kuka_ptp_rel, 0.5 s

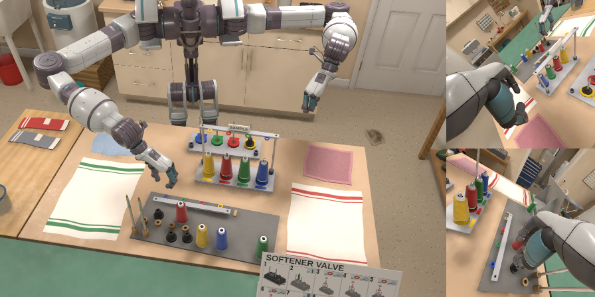R joints 99 53 -98 100 95 -44 -12, 701 -160 171, 0 2 -100, 55 83 1, 34, tips 21 31 153, 34 86 155, 9 85 154. L joints 99 92 -78 116 105 -63 -17, 524 454 335, 0 0 -100, -77 64 0, 15, tips 24 -33 134, 26 -82 136, 8 -55 93. Torso joints 550. Base. Camera 1786 -71 1372, -71 9 -69, 12 99 1

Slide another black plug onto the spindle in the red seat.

R: PTP_REL {A1 -6.26, A2 -3.30, A3 2.53, A4 -11.69, A5 6.74, A6 0.14, A7 -15.25}
R: GRIP(34.2)
L: PTP_REL {A1 0.02, A2 0.16, A3 0.01, A4 0.15, A5 0.04, A6 0.03, A7 -0.02}
